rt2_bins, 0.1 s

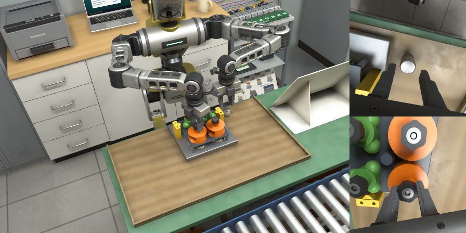R 503 -30 134, 0 0 -100, 91 42 0, 29. L 356 151 74, 0 0 -100, -11 99 0, 41. Base. Camera 1457 -288 1065, -74 14 -66, 26 96 -9

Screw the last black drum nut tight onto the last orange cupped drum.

0 128 128 128 128 128 87 214 128 128 128 128 128 128 161 128 128 128
